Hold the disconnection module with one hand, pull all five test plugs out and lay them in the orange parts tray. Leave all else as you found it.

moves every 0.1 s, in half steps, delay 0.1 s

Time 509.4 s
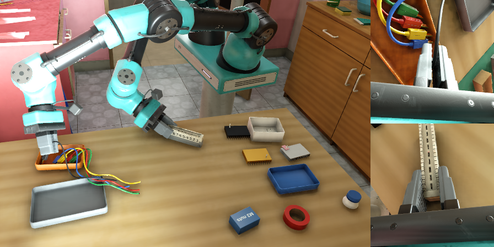C537 R503650442583547469466500406020 L418647409523576439460450423007

hold
hold
hold
hold
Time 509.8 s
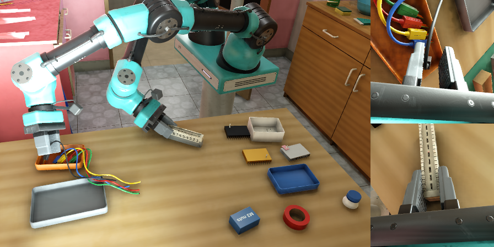C537 R503650442583547469466500406020 L418647409523576439460450423024

R500504500 L497480506500500500518
R500500500500500500524 L493456513
L495432519500502500500
L503418521501506497500
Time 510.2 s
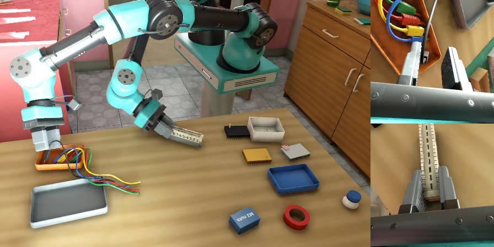C537 R503650442583547469466500406021 L417643410522576439460450423036

L529414511500520491500
L559424495500536484500
L578432484500544484500
R498500501500500500516 L582442484498546485500
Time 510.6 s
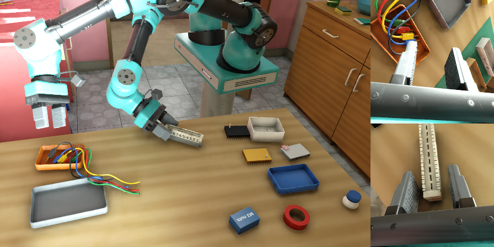C537 R503650442583547469466500406044 L424625412518574435445453431042

R483498507 L586442482497546486500
R463498516 L585440480495544487500
R448496527 L585442480495542487500
R444494539 L586444482493544488500
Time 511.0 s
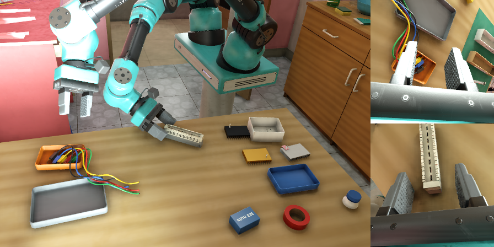C537 R499650443583547469465500406060 L442612408502571430420458456042

R452484561 L583452485492546486500
R468478582 L582462491491546484500
R478474592 L579478497491548484500
R482474595 L571496504493550483500
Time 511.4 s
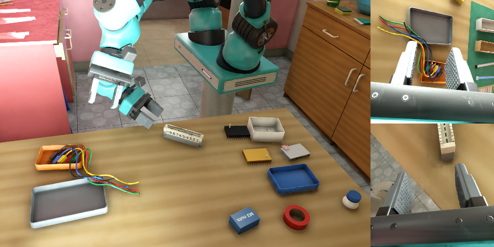C537 R488647456583547469465499406060 L461602405484568428406466489042

R483474592 L561512511495550482500
R483478585 L555524517495550480500
R487482567 L553532521495550480500
R493488545 L551536522496548481500
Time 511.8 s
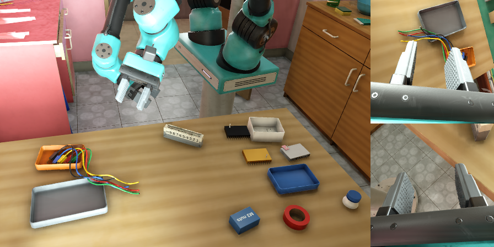C537 R484642476582547469465499406060 L475604407466568435406480528042

R497494523 L554538522493544476500
R498498505 L551536522489540472500
L547534522493540479500
L540530519502540492500
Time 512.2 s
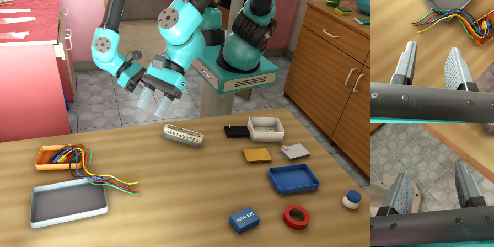C537 R483640482583547469465499406060 L486611412458572444419498559042

L530526517510540506500
L526522518514540513500
L534526520508542507500
L544532521500542496500
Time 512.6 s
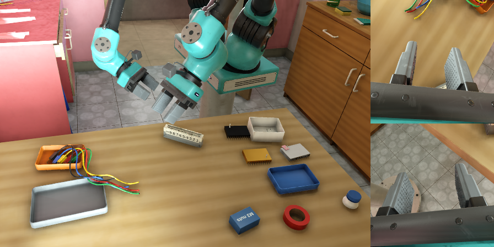C537 R483640482583547469465500406060 L493617416443573463441494581042

L552538523493542488500
L558540525490544487500
L561542528492548491500
L560542528496550497500
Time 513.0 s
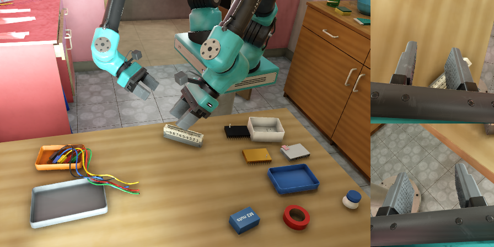C537 R483640482583547469465500406060 L504625421438576480470500595042

L557540528501550502500
L558540529502552503500
L557538528503550505500
L552534523504544507500
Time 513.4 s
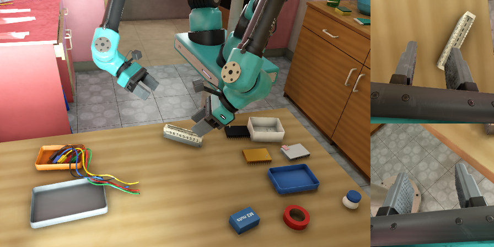C537 R483640482583547469465500406060 L518634427435576505509501600042

L541528520504536507500
L527520515503524505500
L513510507501512502500
L504502503
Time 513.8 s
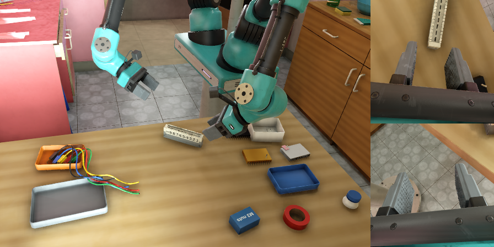C537 R483640482583547469465500406060 L527640432435572524535500594042

hold
L500500500
L498504501500500500494
L487514505
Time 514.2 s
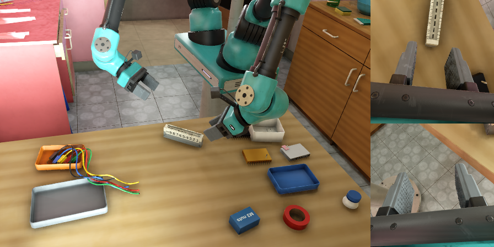C537 R483640482583547469465500406060 L527640432435572525537500593042

L474526510
L465538515
L463542516
L468534513
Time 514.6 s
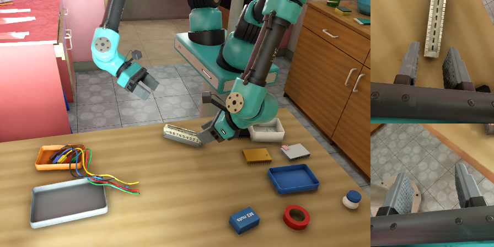C537 R483640482583547469465500406060 L521647435435572526537500593036

L475526509
L487514505
hold
hold
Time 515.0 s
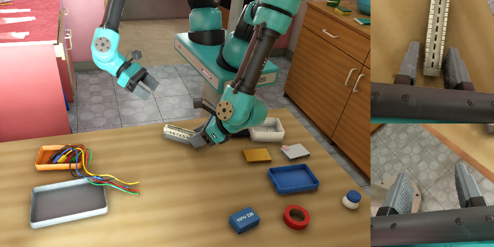C537 R483640482583547469465500406060 L517651436435572526537500593036

L500500500500500500464
hold
hold
hold
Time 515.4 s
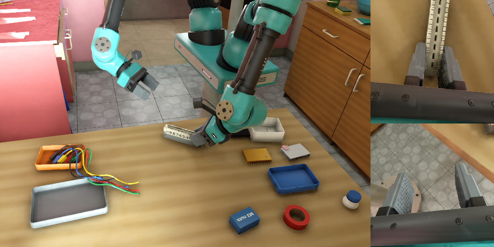C537 R483640482583547469465500406060 L517651436435572526537500593020

hold
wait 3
L495496496500494500500
L488494491500486500500
L482496489500482500500
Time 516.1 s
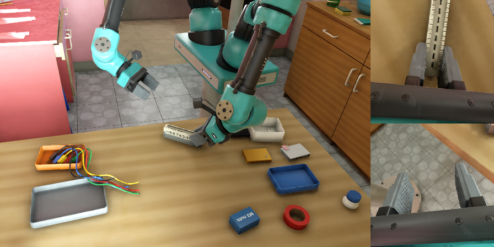C537 R483640482583547469465500406060 L517651436435572524535500594020

L481500487500480500500
L481500486500476500500
L481500487501476502500
L480498488501478502500
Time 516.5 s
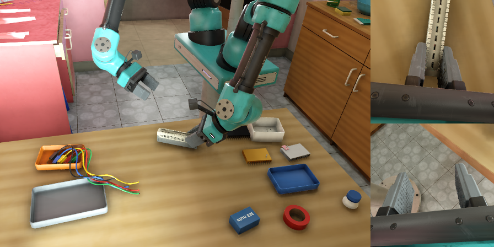C537 R483640482583547469465500406060 L513651433432572514520500598020

L481500486500478500500
L481498486500476500500
L481500487500476500500
L481500487498478501500
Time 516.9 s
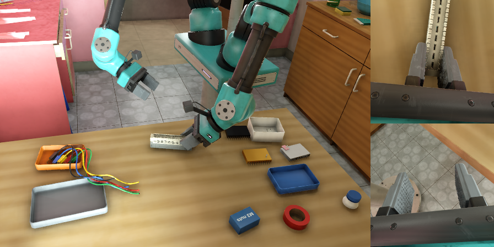C537 R483640482583547469465500406060 L508651430431572502503500600020

L481500487498478501500
L481498486500476500500
L481498486501476502500
L483500486501478502500
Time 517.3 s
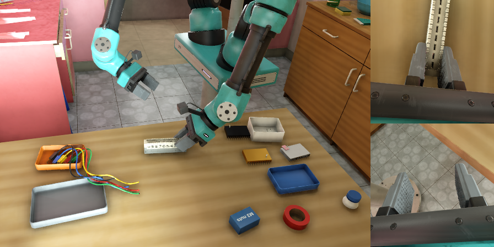C537 R483640482583547469465500406060 L504651428432572489485500599020

L483500486500478500500
L483498486498478501500
L483498486498476501500
L483500486500476500500
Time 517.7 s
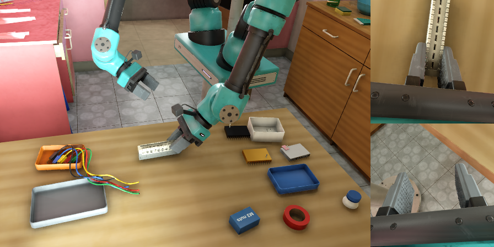C537 R483640482583547469465500406060 L500650425434572478468500595020

L481500487500478500500
L481500486499478503500
L483500486499478503500
L487502489500480500500
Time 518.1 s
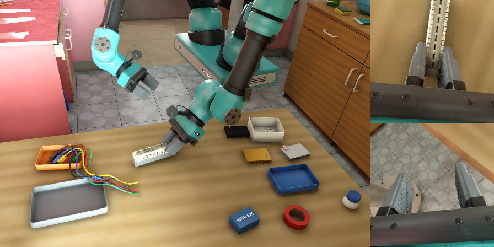C537 R483640482583547469465500406060 L496650422439572467452500588020

L491502491500484500500
L495502496
hold
hold
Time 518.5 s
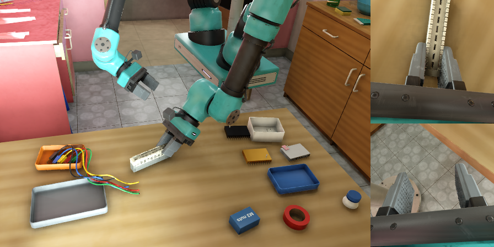C537 R483640482583547469465500406060 L493651420443572460443500582020

L500500500500500500520
hold
hold
hold
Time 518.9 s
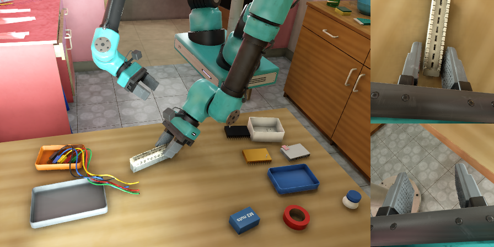C537 R483640482583547469465500406060 L493651420443572460443500582035

L501498502500500500520
L508482507
L519462513
L530440520
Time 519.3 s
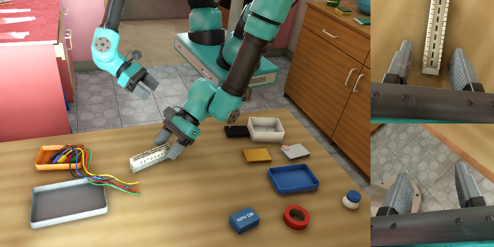C537 R483640482583547469465500406060 L494649421443572460443500582058

L538424527
L539418529
L539420529
L531438522500500500500
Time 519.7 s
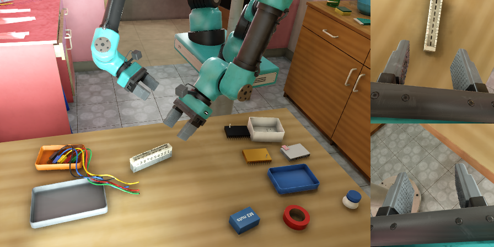C537 R483640482583547469465500406060 L502634426443572460442500582060

L519460514
L509480509
hold
hold
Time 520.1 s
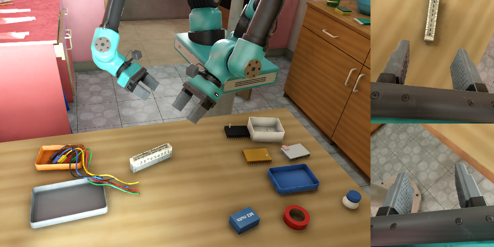C537 R483640482583547469465500406060 L507624430443572460442500582060

hold
hold
hold
hold
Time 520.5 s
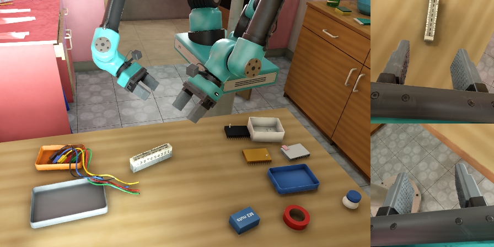C537 R483640482583547469465500406060 L507624430443572460442500582060

hold
hold
hold
hold
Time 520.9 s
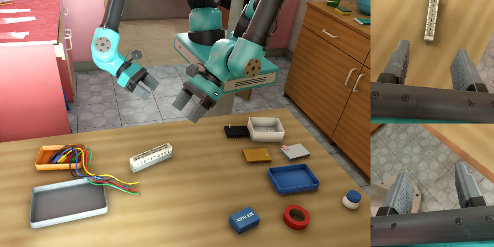C537 R483640482583547469465500406060 L507624430443572460442500582060

done
